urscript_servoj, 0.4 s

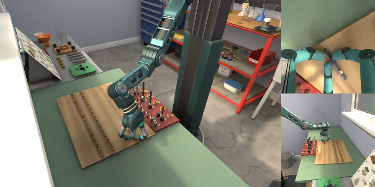R joints -28 40 47 40 -90 85, 488 299 10, 0 0 -100, 53 -85 0, 18, tips 0 -17 136, 15 9 136, -15 8 136. Torso joints 652. Base. Camera 715 791 657, -37 -71 -60, -89 45 1
servoj([-0.4922, 0.7001, 0.8237, 0.6968, -1.5789, 1.4907])
rq_move(225)
set_thumb([0.000, -0.017, 0.136])
set_index([0.015, 0.009, 0.136])
set_middle([-0.015, 0.008, 0.136])
set_torso([0.652])
set_base([0.000, 0.000, 0.0000])

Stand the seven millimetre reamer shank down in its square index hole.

servoj([-0.4922, 0.7061, 0.7909, 0.6974, -1.5568, 1.4726])
set_thumb([0.000, -0.017, 0.137])
set_middle([-0.014, 0.008, 0.136])
set_base([0.000, 0.000, 0.0004])
